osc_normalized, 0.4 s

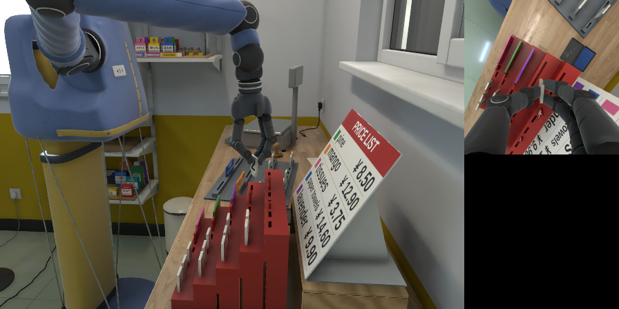R 761 -434 263, 5 5 -100, 80 59 7, 0, tips 0 -11 176, 15 11 178, -15 11 178. Base. Camera 950 -1421 586, -23 92 -30, 97 24 -1

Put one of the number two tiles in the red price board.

[0.077, -0.449, 0.023, 0.008, -0.004, -0.449, 1.00, 0.000, 0.000, 0.000, 0.000, 0.000, 0.000, 0.000, 0.000, 0.000, 0.000, 0.000, 0.000]
